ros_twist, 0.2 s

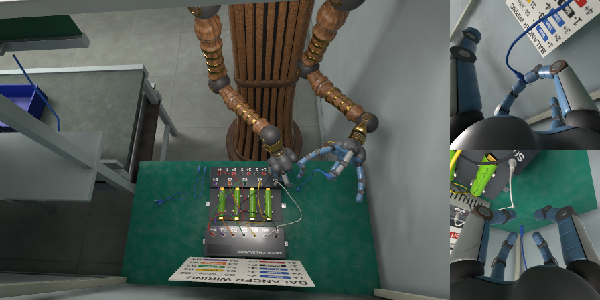R 534 97 196, 35 35 -87, -7 93 35, 60, tips 0 -40 179, 40 0 179, 0 40 179, -40 0 179. L 624 211 457, 82 -57 0, -5 -7 -100, 4, tips 0 13 161, 116 0 177, -1 -11 161, -115 0 177. Base. Camera 934 -63 1466, -39 -11 -92, -4 99 -10

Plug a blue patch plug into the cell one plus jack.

right_twist: {linear: {x: 0.008, y: 0.000, z: -0.009}, angular: {x: 0.04, y: -0.06, z: 0.00}}
right_gripper: {position: 0.059}
right_thumb: {thumb_x: 0.000, thumb_y: 0.005, thumb_z: 0.000}
right_index: {index_x: -0.008, index_y: 0.000, index_z: 0.000}
right_middle: {middle_x: 0.000, middle_y: -0.005, middle_z: 0.000}
right_ring: {ring_x: 0.005, ring_y: 0.000, ring_z: 0.000}
left_twist: {linear: {x: 0.000, y: 0.000, z: 0.000}, angular: {x: 0.00, y: 0.00, z: 0.00}}
left_gripper: {position: 0.000}
left_thumb: {thumb_x: 0.000, thumb_y: 0.000, thumb_z: 0.000}
left_index: {index_x: 0.000, index_y: 0.000, index_z: 0.000}
left_middle: {middle_x: 0.000, middle_y: 0.000, middle_z: 0.000}
left_ring: {ring_x: 0.000, ring_y: 0.000, ring_z: 0.000}
cmd_vel: {linear: {x: 0.000, y: 0.000}, angular: {z: 0.00}}
